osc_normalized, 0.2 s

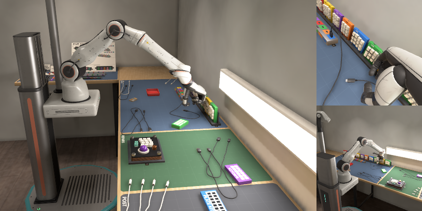R 754 -51 52, -8 18 -98, 90 43 0, 11, tips 24 44 155, 25 90 156, 9 62 105, -14 57 93, -30 55 84. Base. Camera 353 -1647 659, 12 93 -35, 99 -12 1

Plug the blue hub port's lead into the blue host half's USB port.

[-0.016, 0.024, -0.018, 0.000, 0.001, 0.097, 0.84, 0.000, 0.000, 0.000, 0.000, 0.000, 0.000, 0.000, 0.000, 0.000, 0.000, 0.000, 0.000, 0.000, 0.000, 0.000, 0.000, 0.000, 0.000]
